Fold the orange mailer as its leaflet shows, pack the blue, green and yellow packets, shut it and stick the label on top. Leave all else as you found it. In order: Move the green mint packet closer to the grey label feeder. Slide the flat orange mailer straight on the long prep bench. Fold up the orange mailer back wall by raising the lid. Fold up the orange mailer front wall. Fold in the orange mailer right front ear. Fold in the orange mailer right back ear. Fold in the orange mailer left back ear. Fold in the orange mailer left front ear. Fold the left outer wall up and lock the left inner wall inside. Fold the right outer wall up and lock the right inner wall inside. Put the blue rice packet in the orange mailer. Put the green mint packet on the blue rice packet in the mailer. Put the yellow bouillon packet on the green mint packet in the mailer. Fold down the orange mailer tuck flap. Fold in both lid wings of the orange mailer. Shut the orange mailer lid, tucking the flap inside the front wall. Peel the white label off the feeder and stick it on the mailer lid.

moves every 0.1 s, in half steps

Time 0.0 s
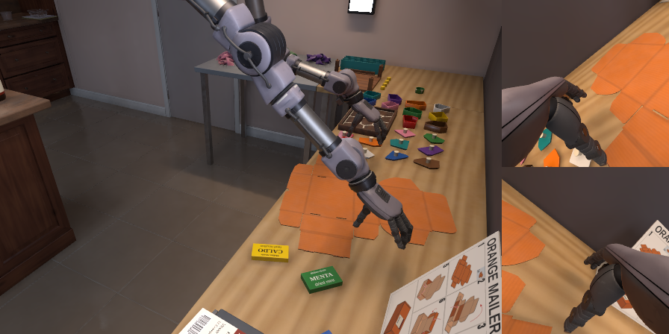C530 R581650433500600499589500454096t515488623i526605624m505606625r484606622l460602603e504541448 L603647560500600500411500546096t515512623i526395624m505394625r484394622l460398603e508571589

hold
L500502500500506500500
L500504500500516502500
L501510504500532502500
L499514504501548504500
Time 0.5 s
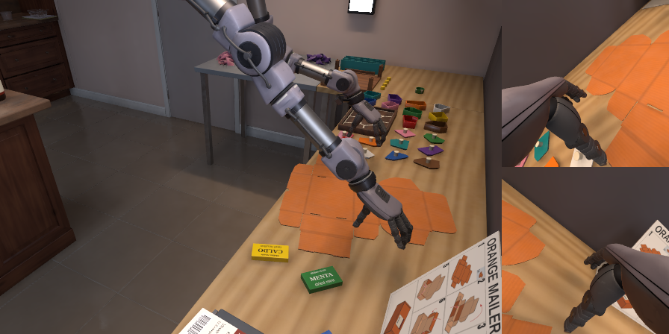C530 R581650433500600499589500454096t515488623i526605624m505606625r484606622l460602603e504541448 L602649561499600501419499559096t515512623i526395624m505394625r484394622l460398603e510570590

L500520506501562506500
L499520504500568506500
L501520504500568506500
L499520504500566506500
L499516504500556506500
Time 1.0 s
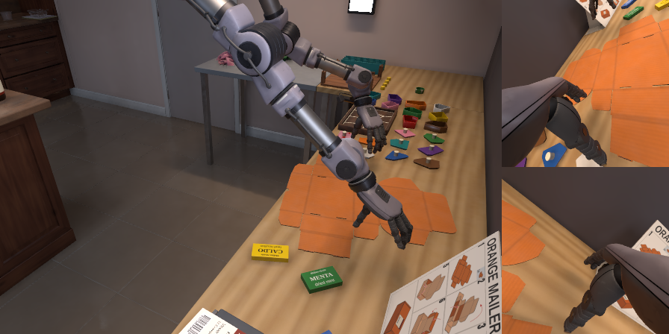C530 R581650433500600499589500454096t515488623i526605624m505606625r484606622l460602603e504541448 L602654562495600503464496593096t515512623i526395624m505394625r484394622l460398603e527565590

L499510502499540504500
L498506500500524502500
hold
hold
hold
hold
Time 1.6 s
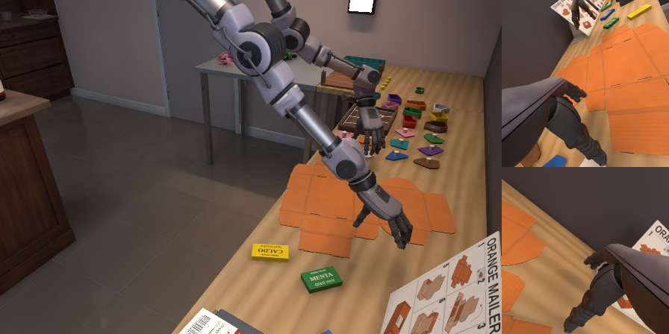C530 R581650433500600499589500454096t515488623i526605624m505606625r484606622l460602603e504541448 L602655562494600504478495597096t515512623i526395624m505394625r484394622l460398603e535562586

R501500498
R503498497497500497500
R507498494494498493500
R514494490491496488500
R516494488490496486500
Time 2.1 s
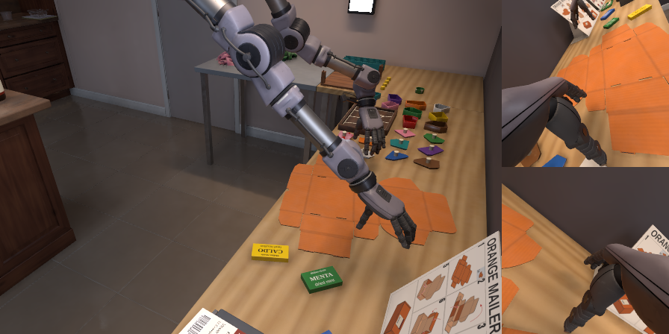C530 R583649431506600495589492455096t515488623i526605624m505606625r484606622l460602603e503542448 L602655562494600504478495597096t515512623i526395624m505394625r484394622l460398603e535562586

R519492487489494482500e491512506
R522490488486492479500e489514507
R526484489485488475500e488516509
R528480495487484474500e486518510
R525482500489480474500e484520508
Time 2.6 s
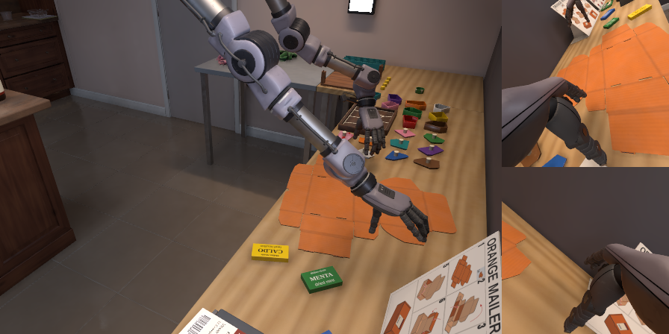C530 R590645428527595486589470466096t515488623i526605624m505606625r484606622l460602603e501546450 L602655562494600504478495597096t515512623i526395624m505394625r484394622l460398603e535562586

R522480505491476473500e482520511
R517482512494472475500e480522511
R513482519497468478500e480522511
R504488524499466486500e481522513
R496492526500464492500e481520513
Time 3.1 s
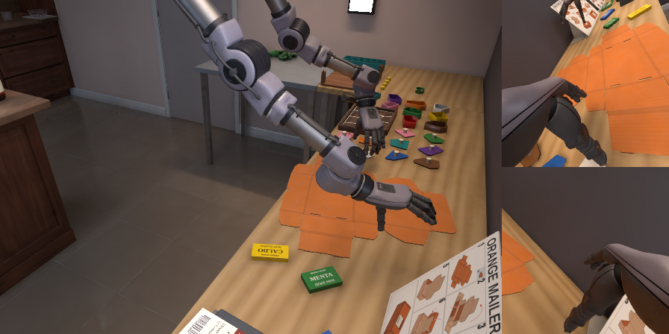C530 R594640433547588493588453492096t515488623i526605624m505606625r484606622l460602603e496551453 L602655562494600504478495597096t515512623i526395624m505394625r484394622l460398603e535562586

R486498528501464498500e479522514
R475504525503464505500
R467508518503466514500
R460514512501470520500
R453516503498476525500
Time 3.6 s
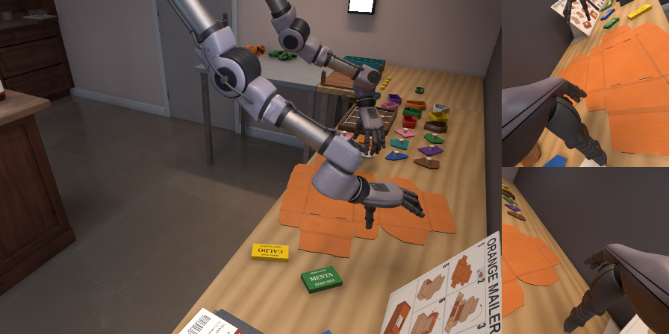C530 R586642438538592507590461518096t515488623i526605624m505606625r484606622l460602603e491556456 L602655562494600504478495597096t515512623i526395624m505394625r484394622l460398603e535562586

R448518499497480530500
R448516490495486530500
R450514482495492530500
R450514480493496531500
R455508476493498529500
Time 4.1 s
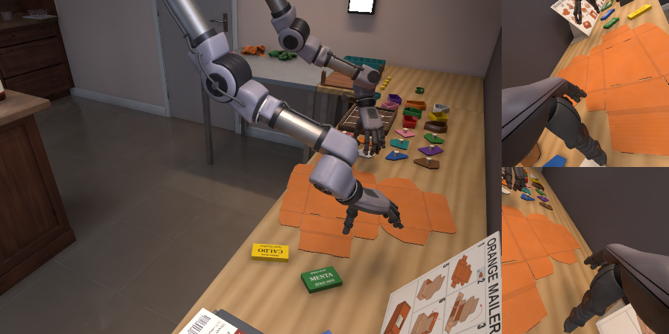C530 R572646435512599506595487528096t515488623i526605624m505606625r484606622l460602603e486560459 L602655562494600504478495597096t515512623i526395624m505394625r484394622l460398603e535562586

R459504477492500527500
R463502476491502523500
R470500481492504518500
R480500486495504514500
R488500493496502509500
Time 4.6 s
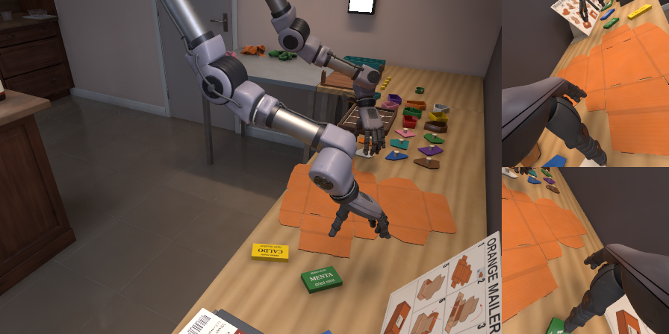C530 R564647430495600501597504526096t515488623i526605624m505606625r484606622l460602603e483562460 L602655562494600504478495597096t515512623i526395624m505394625r484394622l460398603e535562586

R495500495
hold
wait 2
Lt501500500i500499500
Lt524485503i501491496m500495499r500499500
Lt552455494i502480490m500483497r499490497l499497498
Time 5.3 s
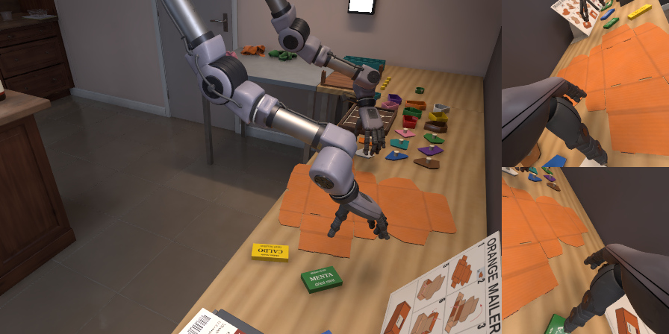C530 R563647429494600500597505526096t515488623i526605624m505606625r484606622l460602603e483562461 L602655562494600504478495597096t521509624i526393624m505393625r484393622l460398603e535562586

Lt558426475i504465476m500470490r498479491l499494496
Lt529411456i504468475m500463481r497475486l497486489
Lt494426458i502482483m500476486r497474481l496481482
Lm500487490l497486486
Lt483483491i500499499m500493493r499490490
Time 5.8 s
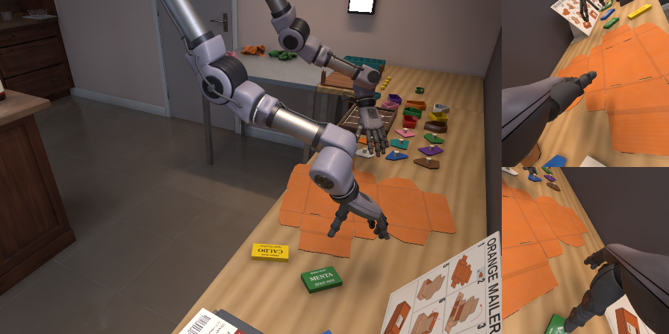C530 R563647429494600500597505526096t515488623i526605624m505606625r484606622l460602603e483562461 L602655562494600504478495597033t567404577i530359601m505352608r480359602l457382590e535562586

Lt491494497i500499499r500496496
Rt501501500i500501500 Lt496497499r500498498
Rt524515503i501509496m500505499r500501500 Lt495497499i500499498
Rt552545494i502520490m500517497r499510497l499503498
Rt558573475i504535476m500530490r498521491l499506496 Lt499499499
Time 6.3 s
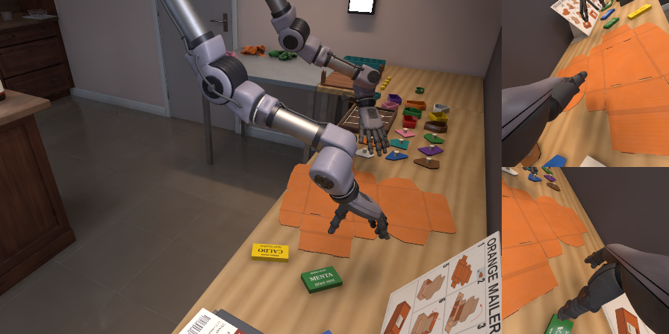C530 R563647429494600500597505526095t541503625i527613621m505613625r484609621l460602603e483562461 L602655562494600504478495597028t556396575i530360601m505347602r480355598l456381589e535562586

Rt529588456i504532475m500537481r497525486l497514489 Lt499500500i500499499
Rt494573458i502518483m500528481r497526481l496519482 Li500499499
Rm500514488l497514486
Rt485517491i500501499m500506494r499511490 Li500498498
Rt494505497i500501499 Li500497496
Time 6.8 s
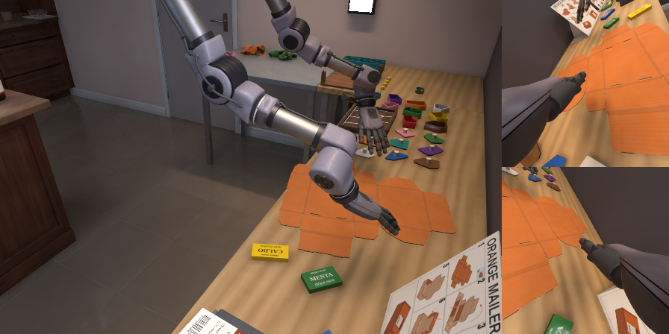C530 R563647429494600500597505526031t563599576i530640601m505651604r480643600l456619589e483562461 L602655562494600504478495597028t555396575i530359600m505347602r480355598l456381589e535562586

Rt493505498 B499501499
Ri500501498 Li500499499 B496507495
Li500500499 B491517487
Li500499499 B485529478
Ri500501499 Li500498498 B480540470
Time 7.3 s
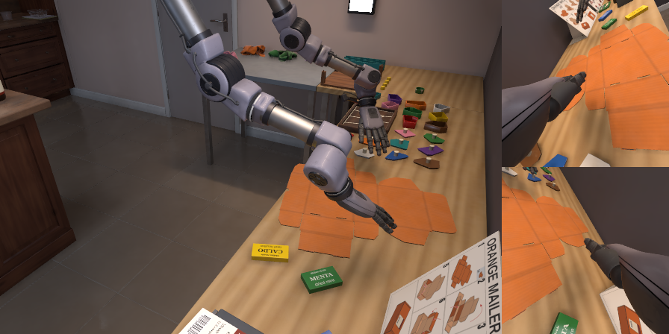C530 R560647433494600500597505522028t556604574i530640601m505653602r480645598l456619589e481562467 L603655564495600504481495598028t555396575i530358599m505347602r480355598l456381589e537562591

Ri500501499 B476548463
Li500498497 B473556457
Ri500502498 B471560454
Ri500503496 B470562453
Li500499498 B470562453
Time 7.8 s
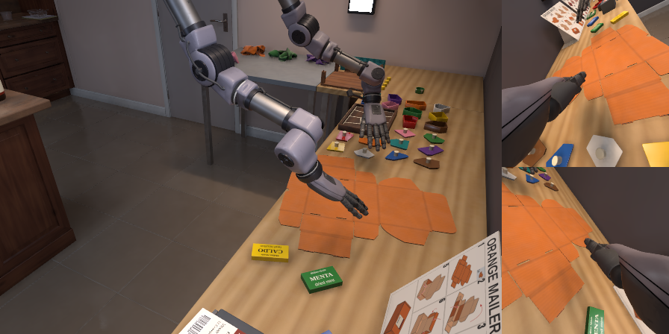C530 R546647450495600501600505508029t556604574i530642599m505653602r480645598l456619589e473562495 L608655574495600505496495600029t555396575i530358599m505347602r480355598l456381589e547562609

Ri500501499 B471560454
Ri500500499 B473556457
Ri500501499 B476549463
Ri500501498 B480539470
B485529477
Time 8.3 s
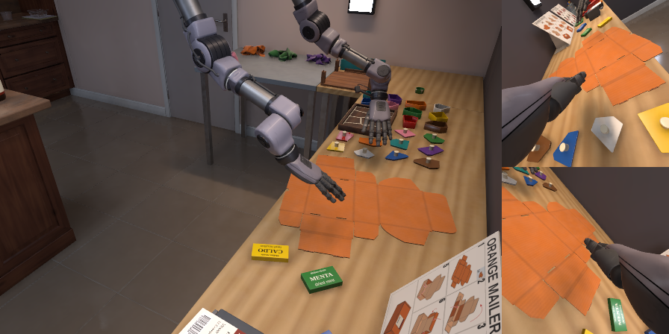C530 R536647469495600502600505494029t556604574i530643598m505653602r480645598l456619589e470562523 L614655582496600505510495599028t555396575i530359600m505347602r480355598l456381589e559562626

Ri500500499 B490518485
Ri500499500
Ri500499500
Ri500503495
Ll499498497
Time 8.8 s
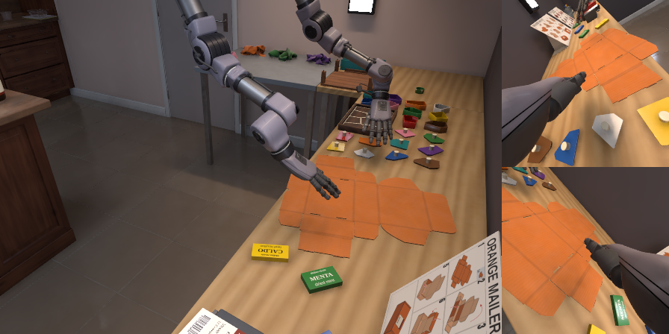C530 R534647471495600502599505491027t556604574i530638603m505653602r480645598l456619589e469562528 L615655583496600505513495599028t555396575i530359600m505347602r480355598l456380589e561562628

hold
hold
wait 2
Ri500499500
Ri500503496e496512505 Le494512509
R500498500 L500498500e493518514
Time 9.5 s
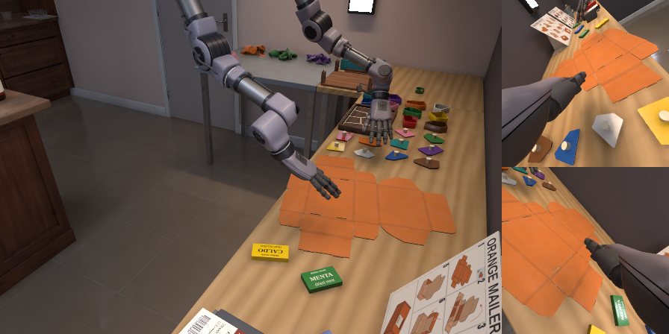C530 R534647471495600502599505491027t556604574i530639602m505653602r480645598l456619589e469562528 L616655583496600505513495599028t555396575i530359600m505347602r480355598l456381589e561562629

Re494524509 Le491524518
Re494526509 Le491524518
Re492530510 Le492530520
Ri500499500e493534512 Le491532523
Ri500503496e493536512 Le491534523
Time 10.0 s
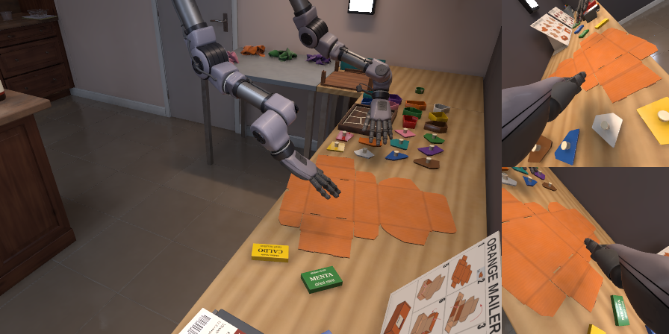C530 R534647472495600502599505491027t556604574i530639603m505653602r480645598l456619589e467569531 L615655583496600505513495599028t555396575i530359600m505347602r480355598l456381589e558569634

Re493540512 Le492536524
Re495542511 Le492538524
Re494544509 Le495540525
Re496544508 Le496540527
Ri500499500e497546507 Le498540526
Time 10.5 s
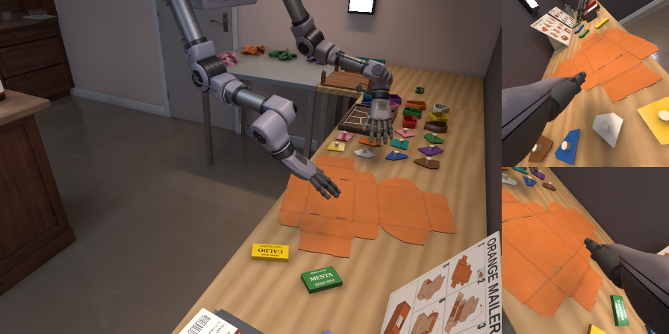C530 R534647471495600502599505491028t556604574i530640601m505653602r480645598l456619589e466580534 L615655583496600505513495599028t555396575i530359600m505347602r480355598l456380589e557579640

Ri500503496e497546507 Le500540524
Re499546506 Le501540523
Re501546504 Le503538522
Re502544503 Le503538522
Ri500499500e502544503 Le505536521
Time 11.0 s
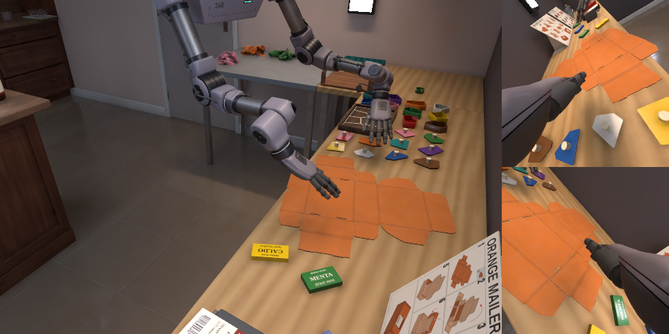C530 R534647471495600502599505491028t556604574i530640601m505653602r480645598l456619589e465592535 L615655583496600505513495599028t555396575i530359600m505347602r480355598l456380588e557589646

Ri500503496e504542502 Le506536520
Re503542501 Le506536520
Re504542499 Le508534519
Re506542498 Le510534518
Re506540498 Le510532518
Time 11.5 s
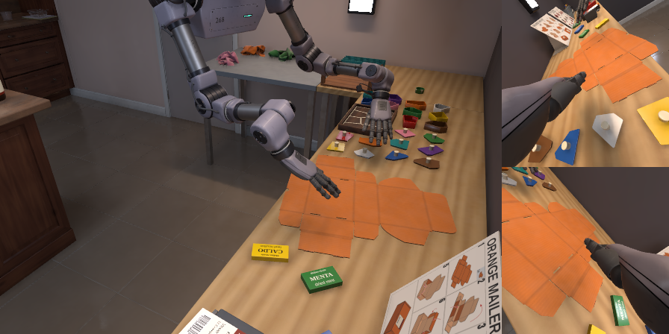C530 R534647472495600502599505491028t556604574i530641601m505653602r480645598l456620589e466603536 L615655583496600505513495599028t555396575i530359600m505347602r480355598l456380588e558598651

Ri500499500e508540497 Le511532517
Ri500503496e508540497 Le511532517
Re508540494 Le514532517
Re508538494 Le514530517
Re508538494 Le514528517
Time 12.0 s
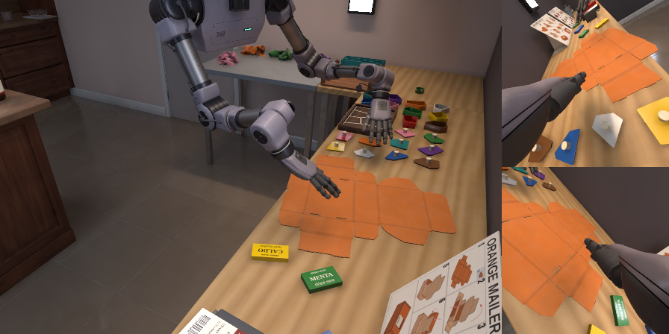C530 R534647472495600502599505491028t556604574i530641601m505653602r480645598l456620589e468613535 L615655583496600505513495599028t555396575i530359600m505347602r480355598l456380588e561606656

Ri500499500e510538493 Le514528514
Ri500503496e508532494 Le513524513
Re508526494 Le511518509
R500502500l499502497e507518496 Le510514508
Re505518497 L500502500e506514506
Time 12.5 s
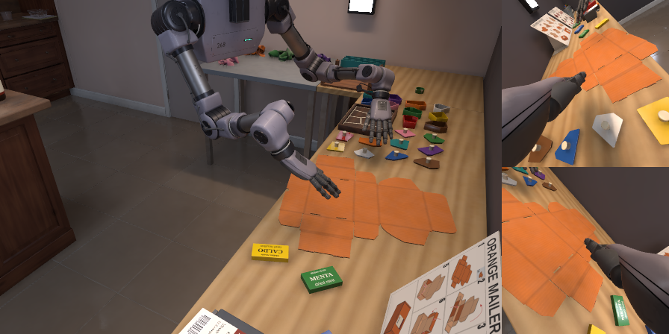C530 R534647472495600502599505491028t556604574i530641600m505653602r480645598l456620589e470621534 L615655583496600505513495599028t555396575i530359600m505347602r480355598l456380588e565612659

Ri500499500 L500502500e505510504
Ri500503497 Ll500498497e505508504
hold
hold
Ri500500499
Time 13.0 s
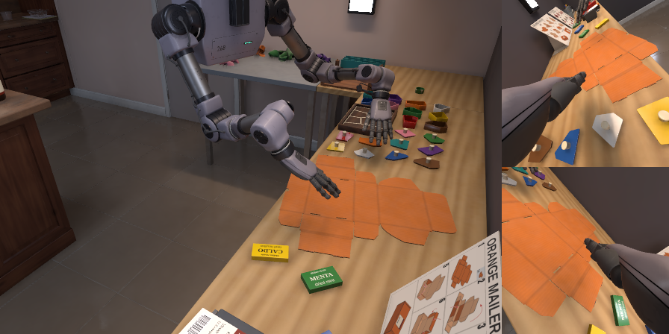C530 R534647472495600502599505491029t556604574i530642598m505653602r480645598l456619589e471623533 L615655583496600505513495599028t555396575i530359600m505347602r480355598l456380588e566613660

Ri500500499
Ri500500499
Ri500503496
hold
R506510494 L500506500500504500500
R515522483 L500516500500510500500
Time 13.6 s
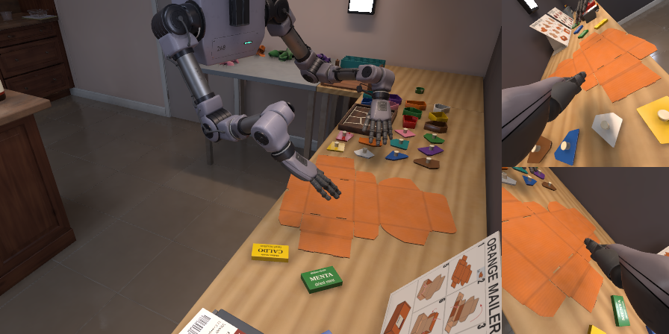C530 R534648471495600502599505491028t556604574i530640601m505653602r480645598l456619589e471623533 L615656583496600505515495599028t555396575i530359600m505347602r480355598l456380588e566613660

R530546465 L500530500501522502500
R546568447 L500546500502534503500
R556584436 L500556500502542503500
R562590431 L498560501502544503500
R551574444 L498548501502536503500
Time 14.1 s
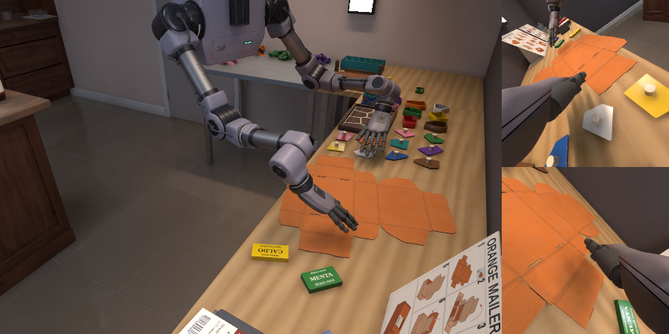C530 R547666457494600503599506491028t556604574i530640601m505653602r480645598l456619589e477615521 L615668583496600508545495589028t555396575i530359600m505347602r480355598l456380588e566617648

R537554458 L499536503501526502500
R520530477 L501518502501516502500
hold
L500502500
R500500500
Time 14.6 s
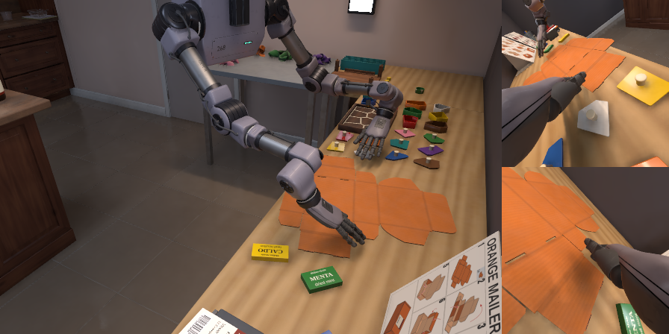C530 R551672453495600502599506491028t556604574i530640601m505653602r480645598l456619589e482608515 L615672584495599509553495584028t555396575i530359599m505347602r480355598l456380588e566618642

hold
R492500498500506500500 L499498488499496498500
R479496497499516498500 L501496473499492498500
R455494494499532498500 L498494443500482500500
R434490489497548499500 L497490410500472500500
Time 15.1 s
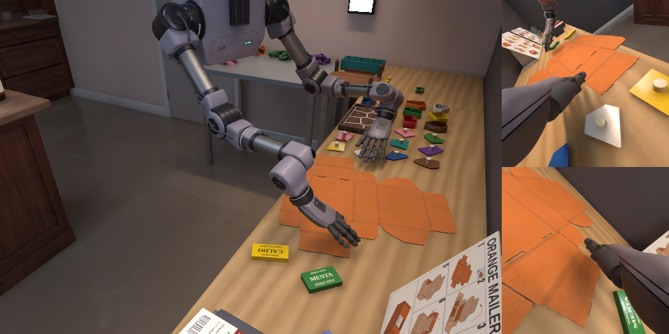C530 R545671452496600502597504476028t556604574i530640601m505653602r480645598l456619589e478613518 L615671576495599509545495589028t555396575i530358599m505347602r480355598l456380588e565619638

R415488485497560499500 L497488384499466498500
R407486483497566499500 L497486374501464497500
R404486483497570499500 L498486376501464497500
R404486483497570499500 L499486380498464497500
R405486484497568499500 L500490406498472497500
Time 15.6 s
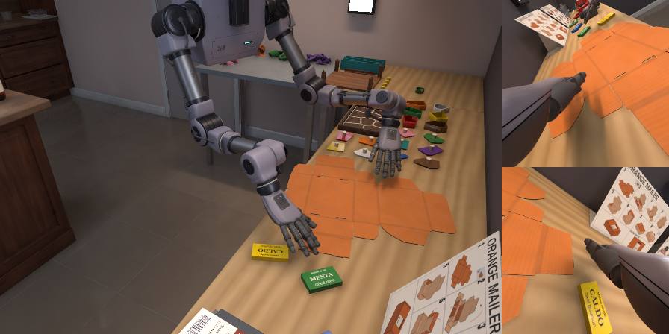C530 R521667448498600501567502426028t556604574i530640601m505653602r480645598l456619589e462626530 L615667545494600506516495599028t555396575i530358599m505347602r480355598l456379588e560621614

R403486486496570501500 L499492438499482498500
R405486484496570501500 L500496468501490497500
R408486485496570501500
R402486484497572499500
R404486483497570499500 Ll499498497
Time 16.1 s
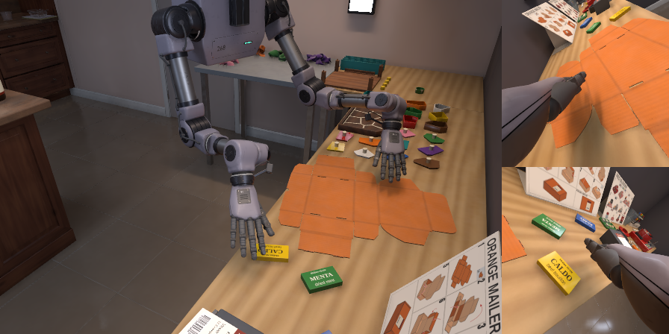C530 R497663444500600499511499401028t556604574i530640601m505653602r480645598l456619589e451630535 L615667539494600506509494599029t555396575i530358599m505347602r480355598l456379587e557620607

R407486483497570499500 L500500500
R411486483497566502500
R429490488497552502500
R447492490498538501500
R472496495500520500500
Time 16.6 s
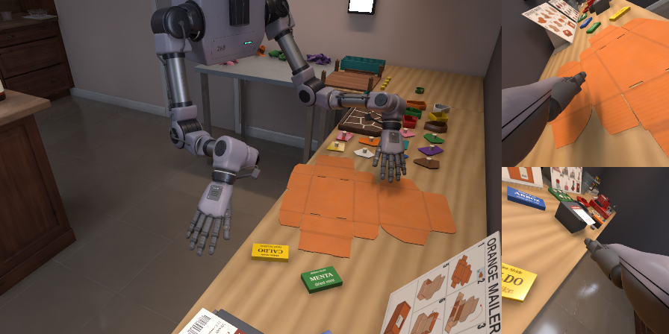C530 R479660441499600497465497406028t556604574i530640601m505653602r480645598l456619589e444630533 L614667539495600506509494599029t555396575i530358599m505347602r480355598l456379588e557620607

hold
R497500499501502502500 Li500498497
hold
hold
Rt504497502i500501499
Rt519479513i499492508m500493507r500497503 Li500498497
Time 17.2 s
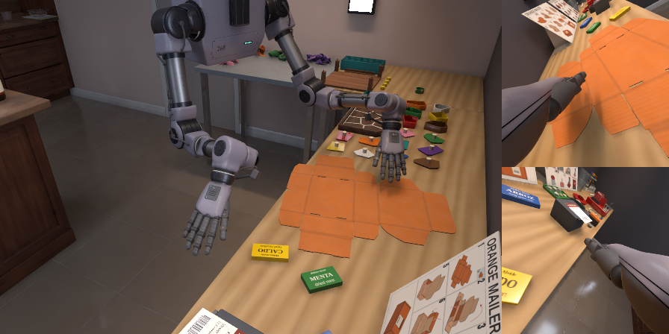C530 R478660440499600497464497407028t556604574i530640601m505653602r480645598l456619589e443630532 L615667539495600506509494599028t555396575i530359600m505347602r480355598l456379588e557620607

Rt520450531i498483514m500480516r501491509l500501499
Rt497423544i497473519m500468518r503477518l502493507
Rt453410538i497474515m500466514r503475517l503486512
Rt445432520i498483509m500476508r502479512
Rt456459503i499491504m500485504r502484507l502493505
